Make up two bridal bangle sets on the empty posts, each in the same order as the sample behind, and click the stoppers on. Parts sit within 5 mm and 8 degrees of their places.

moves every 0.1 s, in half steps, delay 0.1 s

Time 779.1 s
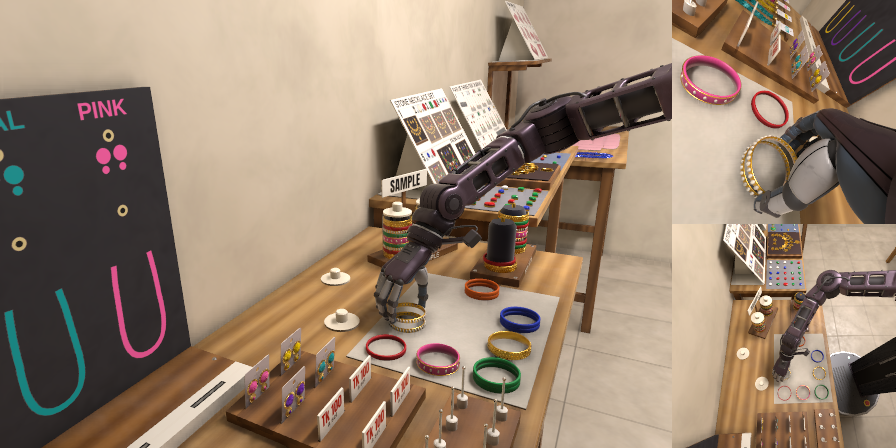C519 R528606442500600500418500443061t513503605i518576605m503576605r489572602l477572592e601534479

R556426545e562448556
R565428554e572448556
R572434557
R574438561
R576442561
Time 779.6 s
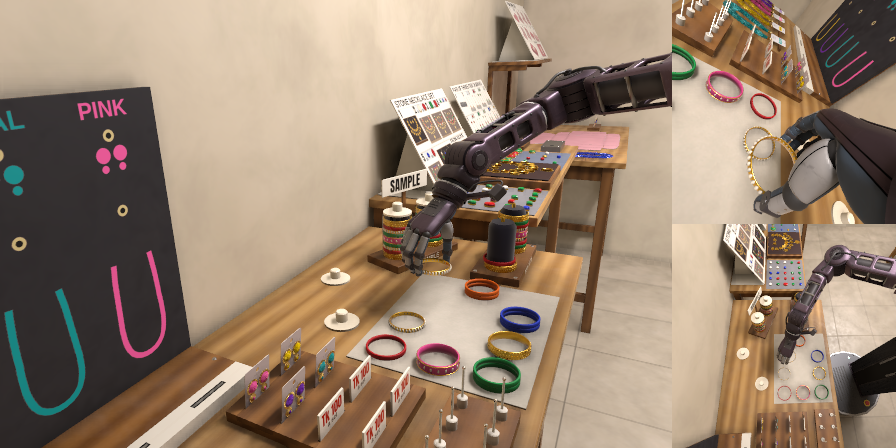C519 R542589455499600500418500443061t513503605i518576605m503576605r489571602l477572592e616522492

R578446563
R580450565
R583456567
R583464568
R585472570
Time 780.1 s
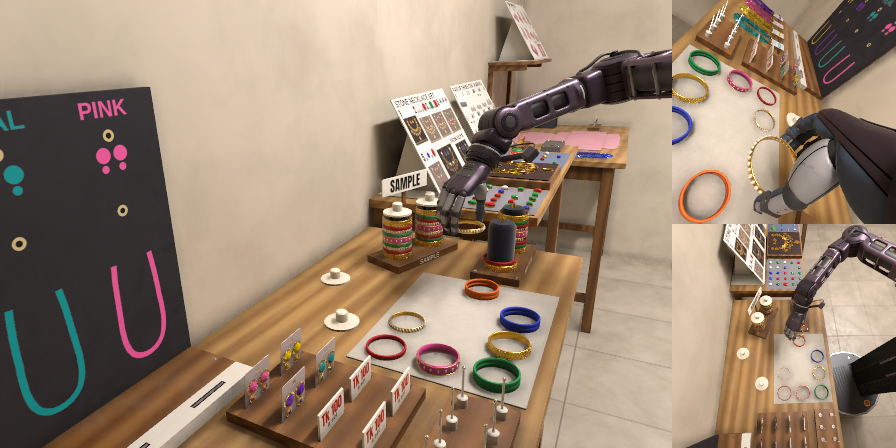C519 R562577471499600500418500443061t513503605i518576605m503576605r489571602l477572592e640515499

R585482570
R585496570
R574508561
R556518545
R533518527
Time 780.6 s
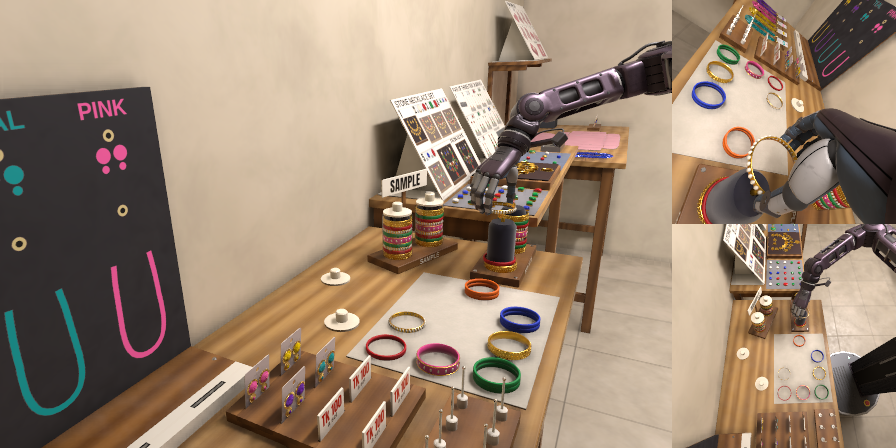C519 R582575488500600500418500443061t513503605i518576605m503576605r489571602l477572592e661512498

R513510511
hold
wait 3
R498500498
hold
hold
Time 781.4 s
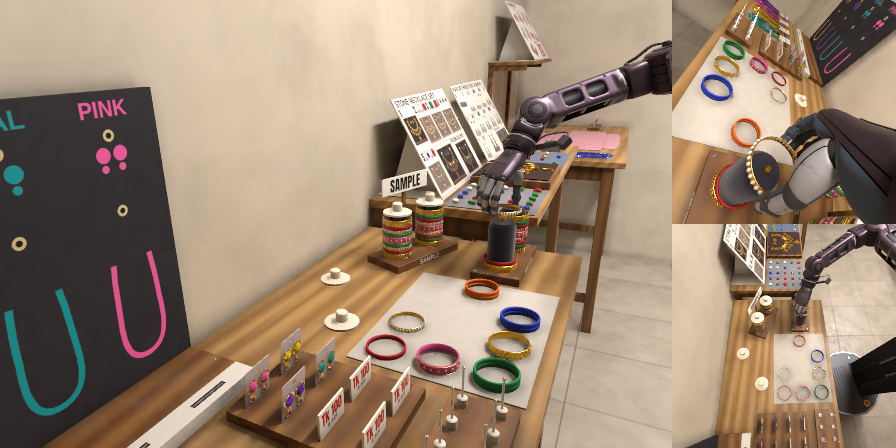C519 R584577491500600500418500443061t513503605i518576605m503576605r489571602l477572592e664512498

hold
R500518498
R498538496
R498552496
R498556498
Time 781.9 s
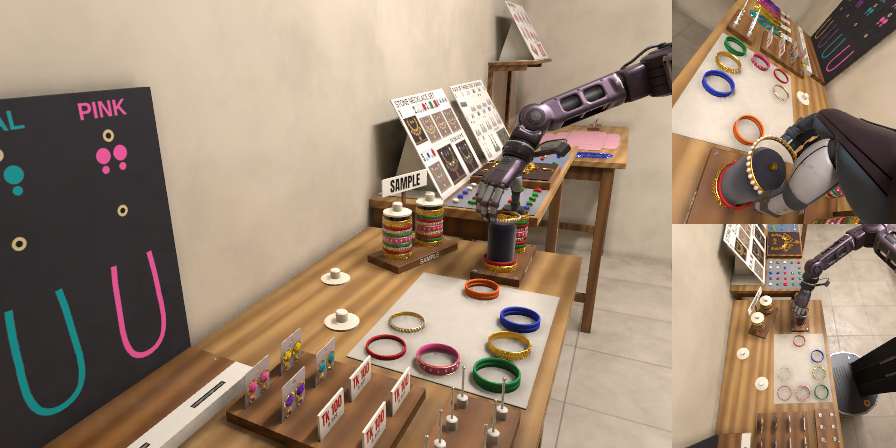C519 R584582490500600500418500443061t513503605i518576605m503576605r489571602l477572592e663512498

R500560498
R500558498t502511500i499492500
R500548498
R500534498
R500520498
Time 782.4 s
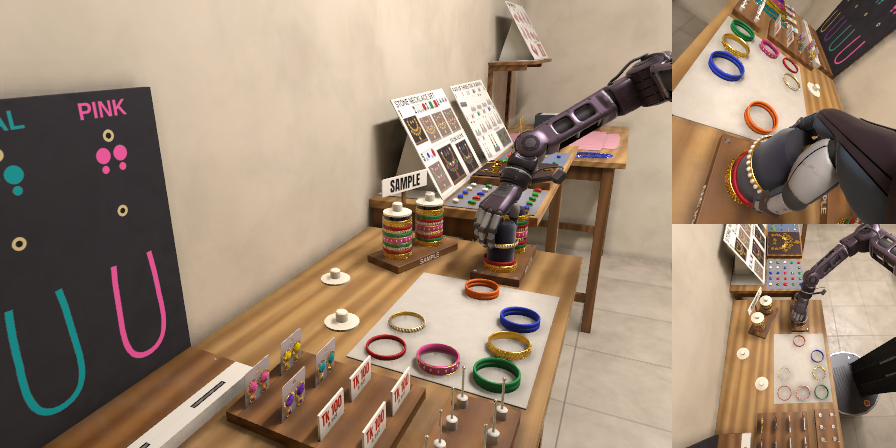C519 R584595490500600500418500443061t514503605i517577605m503576605r489571602l477572592e658516499

hold
hold
hold
R500498498t500505500i500496500m500499500
R500496498t501500500i500500501m500499500
Rt500498500i500502500m500502500r500502500l500502500
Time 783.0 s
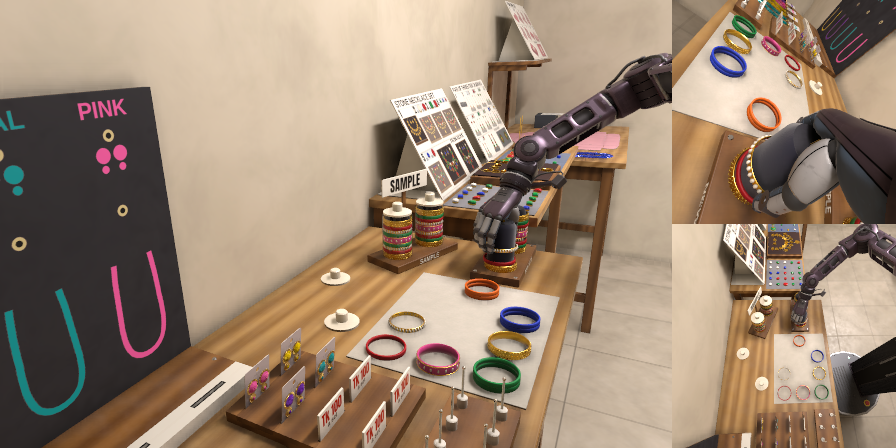C519 R584597491500600500418500443061t514502605i517577605m503576605r489571602l477572592e657517499

R500492498t500496500i500504500m500505500r500505500l500504500
R500472498t499495500i500506500m500507500r500511500l500507498
R500448496t499496500i500504500r500510500l500507498
R499424494t499498500l500506497
R497414486i500499500
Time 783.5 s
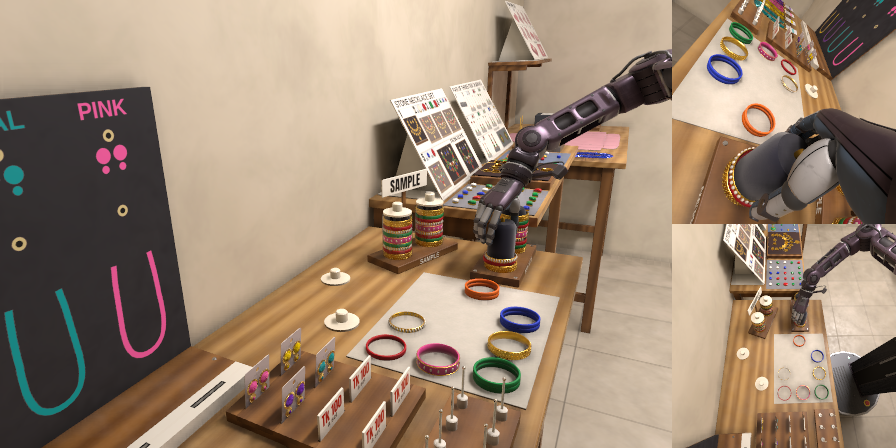C519 R584590490500600500418500443074t514496605i518583605m503582605r489582602l477578590e659516498

R486428461
R475454432
R467482405
R464500391e459506508
R463514385e442508507
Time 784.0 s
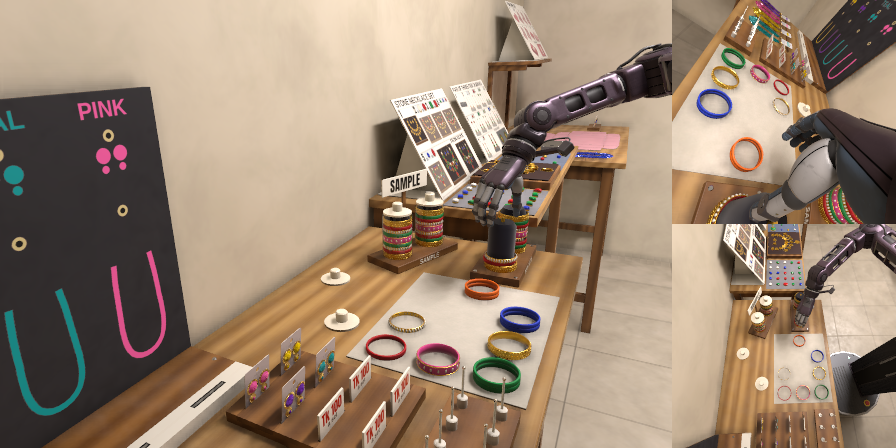C519 R579578476500600500418500443074t513496605i518582605m503583605r489583602l477580590e660513498

R461520387
R463526387
R463528387
R463530387
R463532389
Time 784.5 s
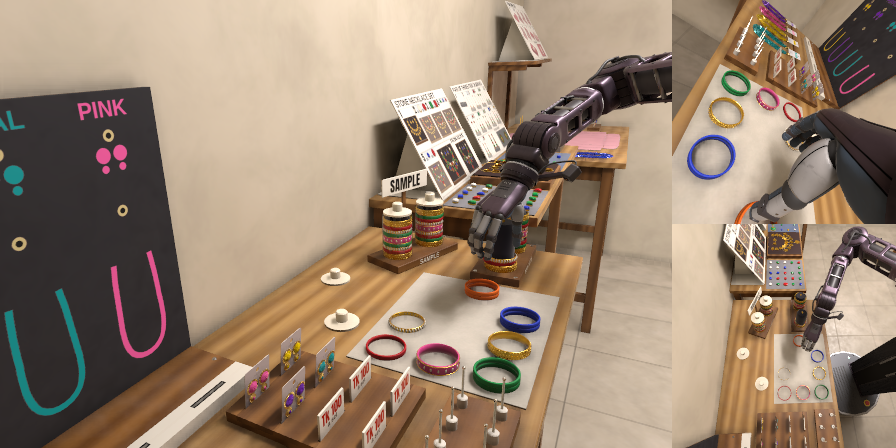C519 R570584449500600500418500442074t513496605i518582605m503583605r489583602l477580590e642518499

R463534389
R463534389
R463534389e409560450
R464534391e412556442
R466534391e418556435
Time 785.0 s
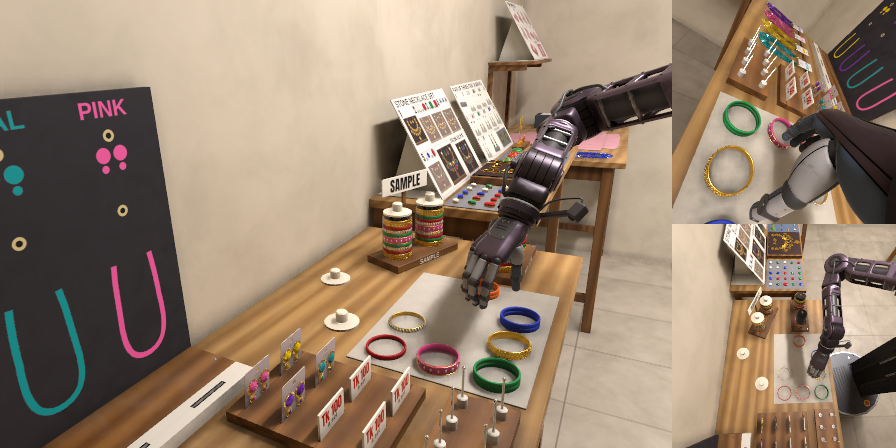C519 R561592422501600500418500443074t513496605i518582605m503583605r489583602l477580590e619531491

R466532397e427554431
R474526414e444542439
R482520437
R491512465
hold
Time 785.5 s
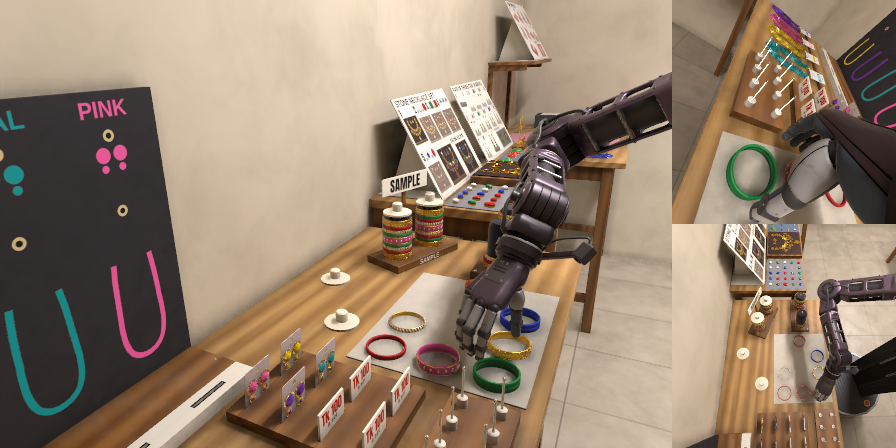C519 R554599401500600500418500443074t513496605i518582605m503583605r489583602l477580590e602543475

hold
hold
hold
R502524498
R502546500
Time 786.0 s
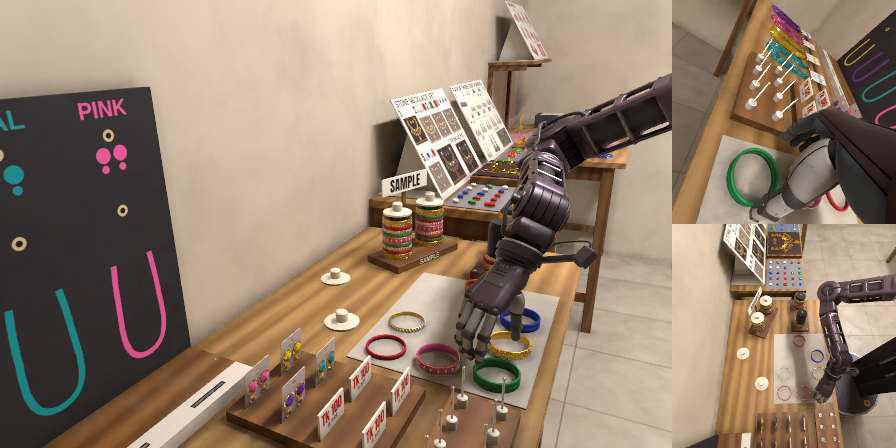C519 R554599400500600500418500443074t513496605i518582605m503583605r489583602l477580590e601544474

R502556500
R502546498
R502528498
hold
hold
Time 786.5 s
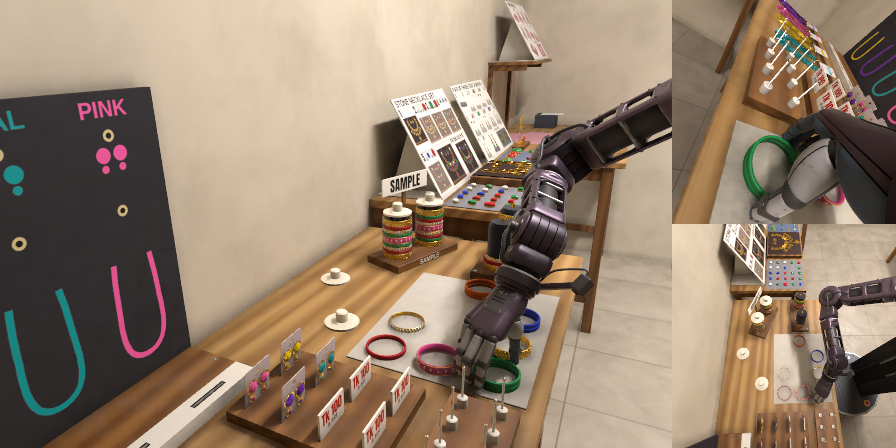C519 R554610400500600500418500443074t513496605i518582605m503583605r489583602l477580590e603549472

hold
Rt499504500i500495500m500495500r500496500l500496502
hold
Rt500504500i500495500m500495500r500496500
Rt500504500i500496500m500495500r500496500
Rr500496500
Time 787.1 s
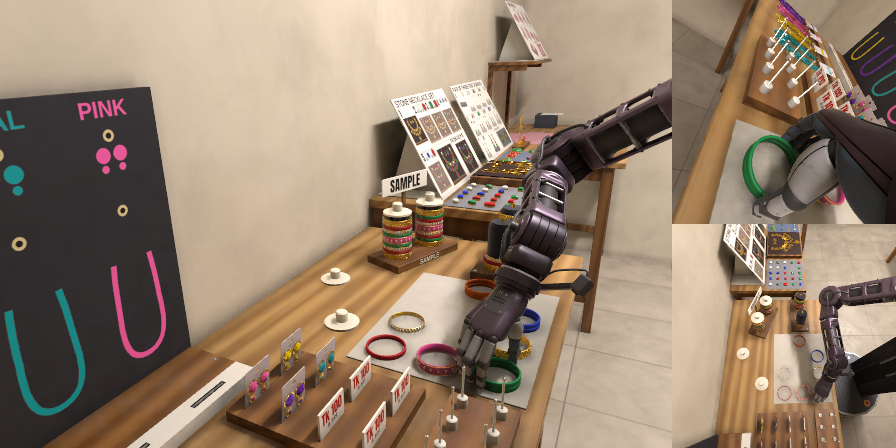C519 R554610400500600500418500443065t513500605i517577605m503578605r489579602l477576591e604549472

Rt500501500i500499500m501500500r500494500l500498500
Rt500506501i500497501m500501500
Rt500511501i500495501m500499500
R500486500t500512501i500493501
R502464504m500497500
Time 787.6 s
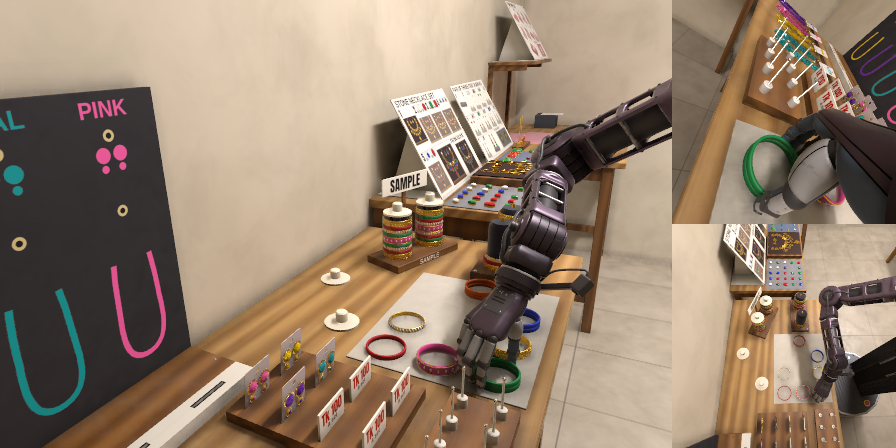C519 R554610401500600500418500443061t513503605i518577606m503576605r489573602l477574591e604549472

R508440521i500492500
R517426549t501509500e519442554
R525424574e539430569
R531428590e559426575
R535436597e575428571
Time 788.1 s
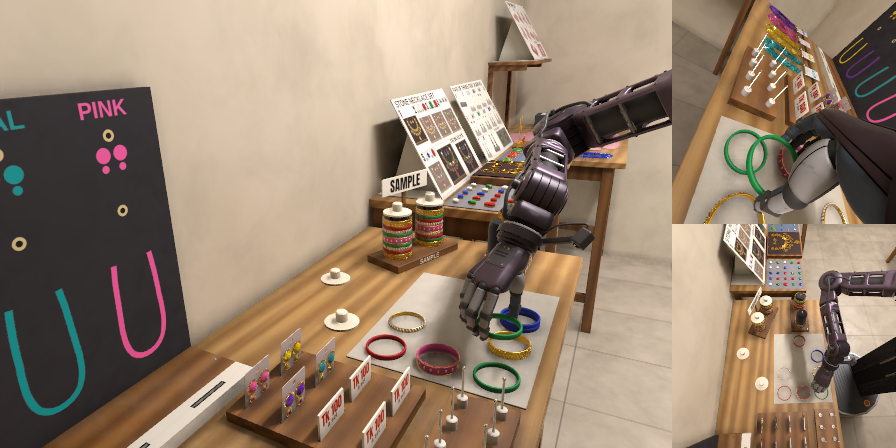C519 R557594412500600500418500443061t513503605i518577605m503576605r489572602l477574591e607539481

R535442599e584430562
R536448603e594430555
R536452607t500511500i499492500r500499500l500499500
R538458609
R538462609
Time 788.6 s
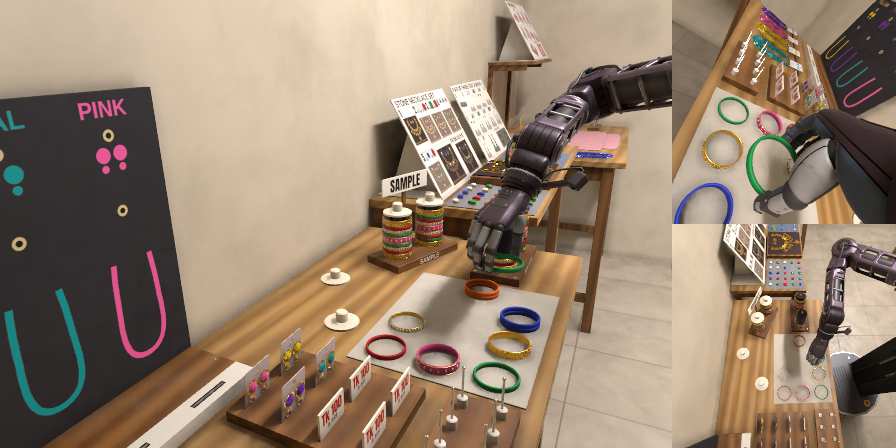C519 R566581437500600500418500443061t513503605i518577605m503576605r489572602l477573591e628522496

R536466609
R537472611
R537478611
R539486613
R539494613
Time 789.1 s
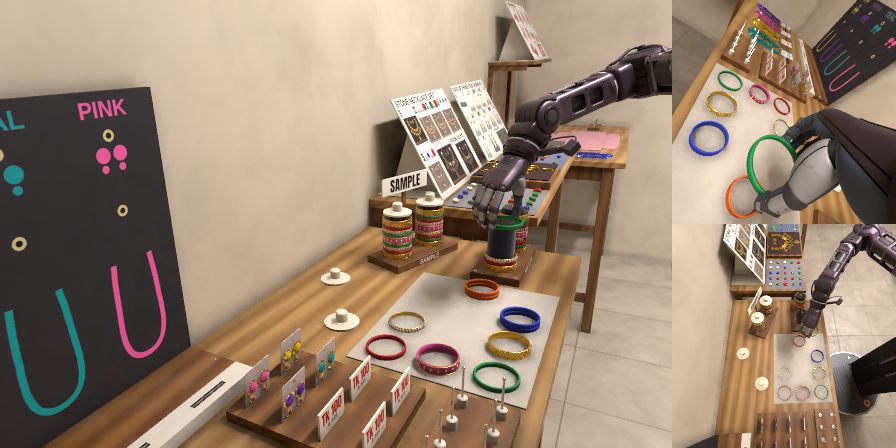C519 R576574465500600500418500443061t513503605i517577605m503576605r489572602l477573591e653513499

R537506611
R531516597
R525522576
R516518547
hold
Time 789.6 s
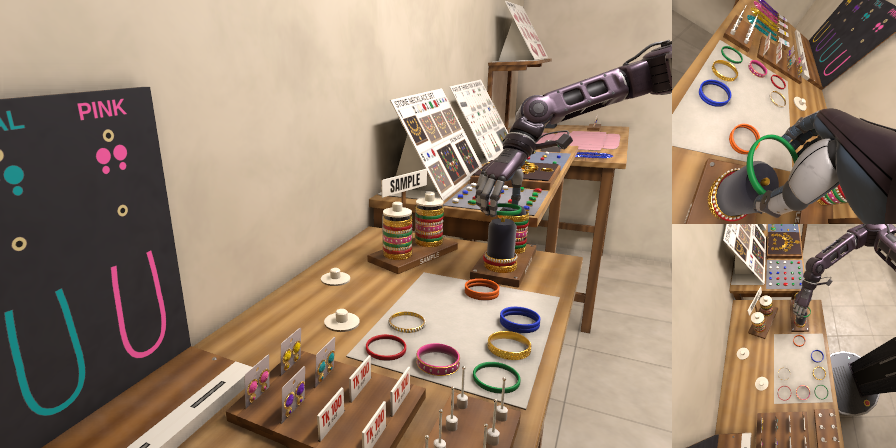C519 R584576489500600500418500443061t513503605i517577605m503576605r489572602l477573591e663512498

R502502504
hold
hold
R498518498
R498536496
R498552496
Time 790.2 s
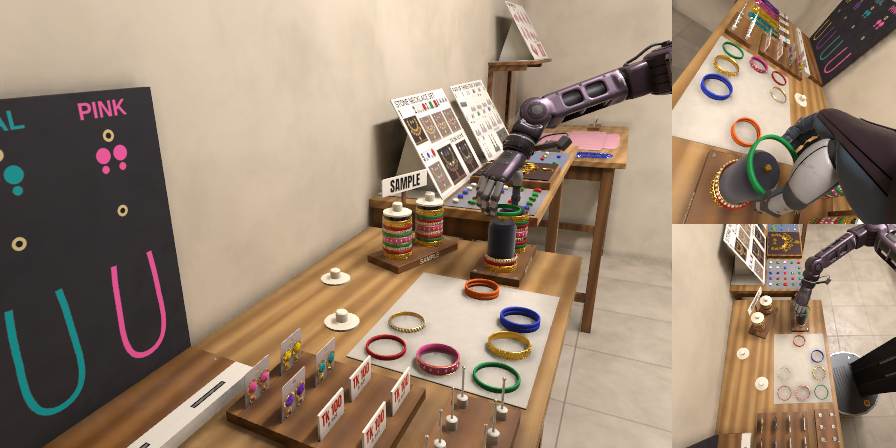C519 R584578491500600500418500443061t513503605i517577605m503576605r489572602l477573591e663512498

R498558498
R498558498
R500556498
R500546498
R500536498
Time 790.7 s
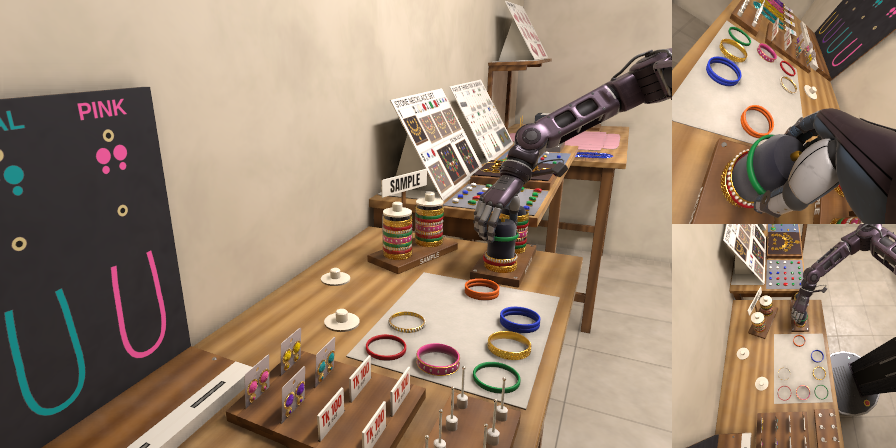C519 R584592490500600500418500443061t513503605i517577605m503576605r489572602l477573591e658516499

R500518498
hold
hold
Rt500508500i500494500
Rt500503500i500498500m500499500
R500496498t500499500i500501500m500501500r500501500l500501500
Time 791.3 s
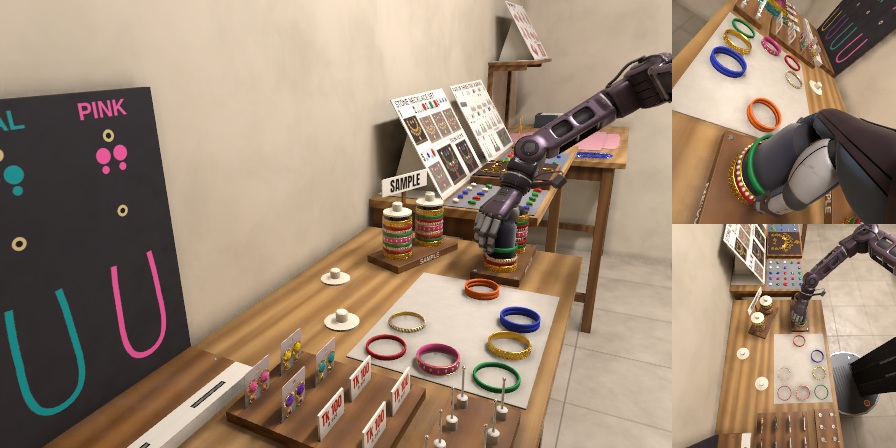C519 R584597491500600500418500443061t512503605i517577605m503576605r489572602l477573591e657517499

R500492498t500497500i500503500m500504500r500504500l500502500
R500472498t500496500i500504500m500505500r500505500l500505499
R500450496
R497424494i500503500m500503500r500508500l500508497
R493412487t500499500m500502500
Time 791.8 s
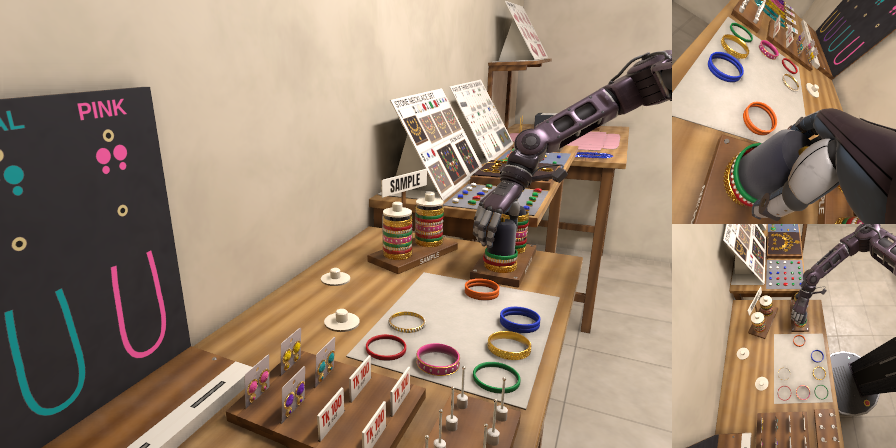C519 R584592491500600500418500443069t512498605i518581605m503580605r489576602l477577591e659516498

R479420466t500499500l500504498
R464442439t500499500
R448468415e459498508
R441488403l500499500e441498510
R436502398l500499501e426504507
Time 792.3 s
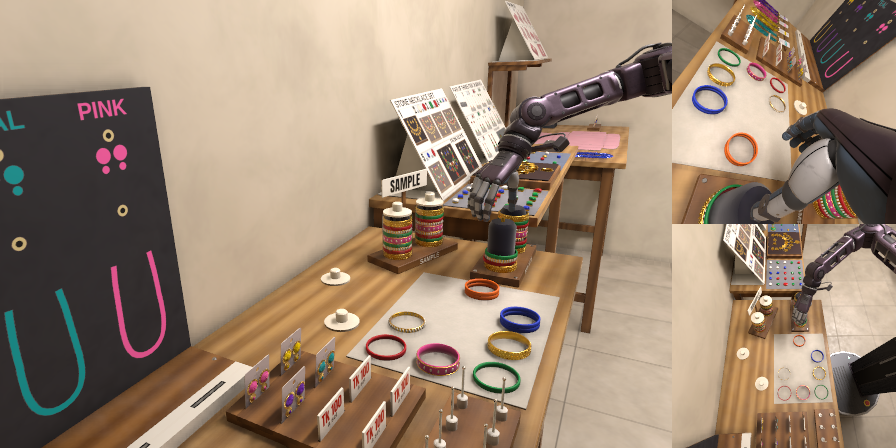C519 R578576480500600500418500443073t512497605i518583605m503582605r489582602l477583588e658513499

R438512397
R438518397
R440524399l500501500
R440528399
R440532399
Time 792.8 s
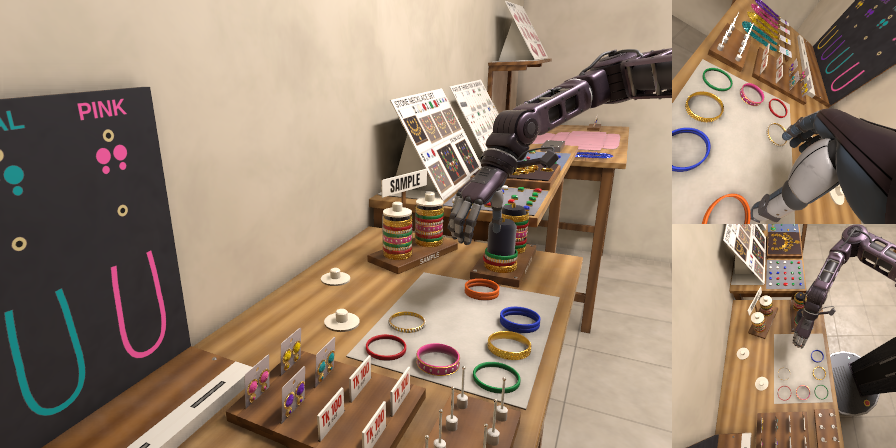C519 R562579456500600500418501443073t512497605i518583605m503582605r489582602l477582589e637516499

R440536401
R441540403
R441542405e409542450
R443544407e414542444
R445546407e420542437
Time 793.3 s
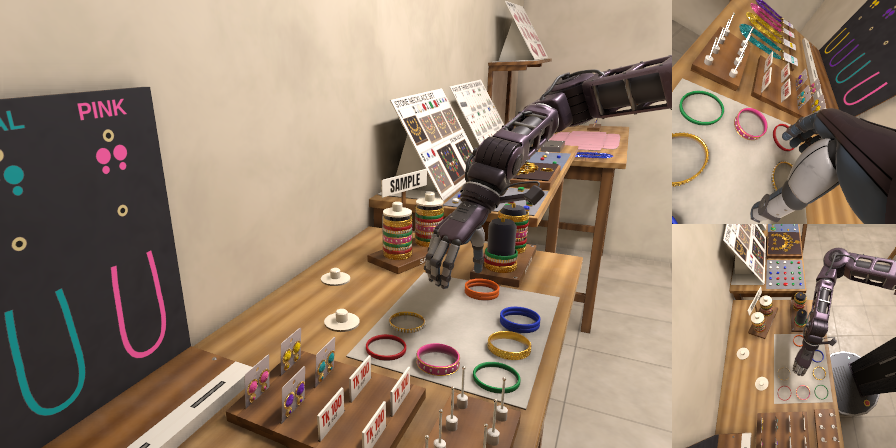C519 R547588432501600500418500442073t512497605i518583605m503582605r489582602l477582589e612525490

R448548413
R457540430
R469530449
R483518471
hold
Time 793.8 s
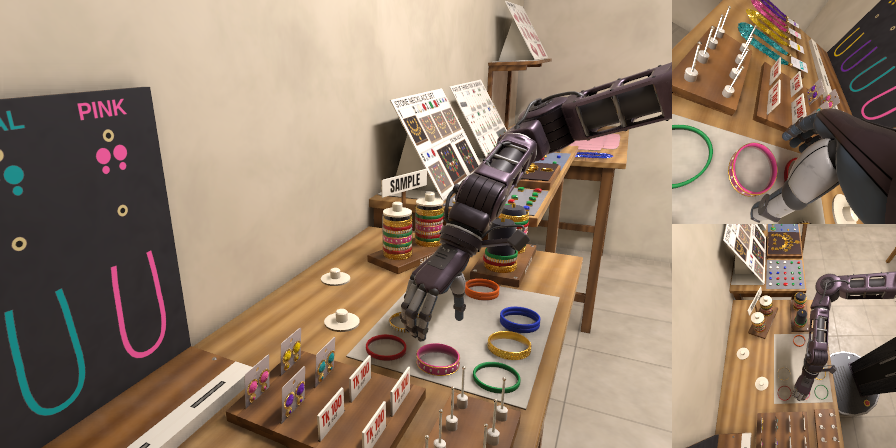C519 R536598413501600500418500442073t512497605i518583605m503582605r489582602l477582589e596534475

hold
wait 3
R502500498
hold
hold
hold
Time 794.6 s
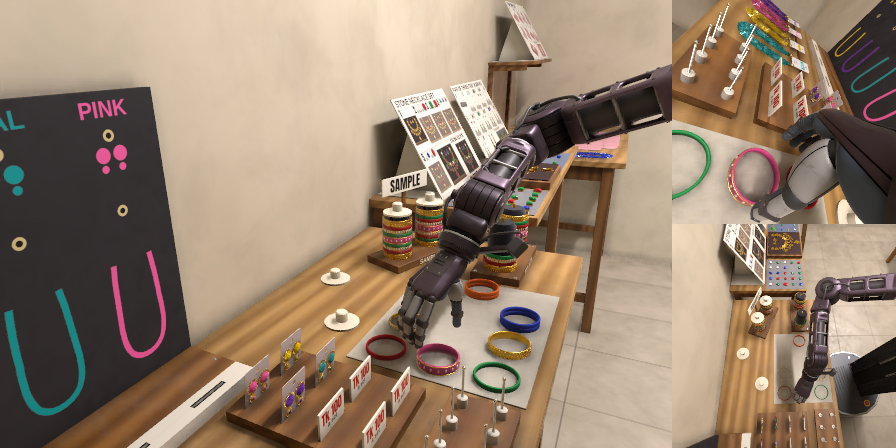C519 R535599412500600500418500443073t512497605i518583605m503582605r489582602l477582589e596535474

R502522500
R504546500
R504556498
R502546498
R500526498
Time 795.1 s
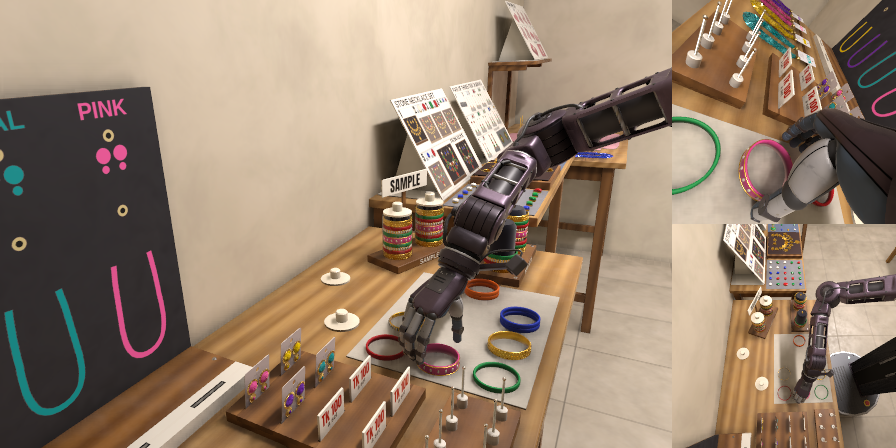C519 R535607412500600500418500443073t512497605i518583605m503582605r489582602l477582589e596539472

hold
R500500498
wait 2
Rt500504500i500494500m500495500r500496500l500495502
hold
Rt500504500i500494500r500496500l500495502
